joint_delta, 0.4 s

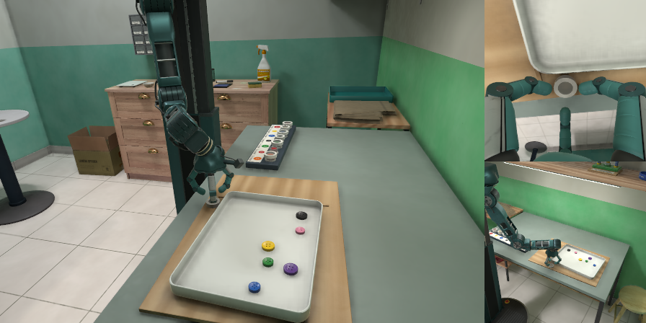R joints -28 20 74 39 -107 76, 391 242 38, 0 0 -100, 77 -64 0, 47, tips 0 -31 136, 27 16 137, -28 16 136. Torso joints 844. Base. Camera 1164 508 509, -89 -20 -41, -20 98 -4

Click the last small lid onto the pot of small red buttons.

R500504455493532473501t500500500i500499500m500500500
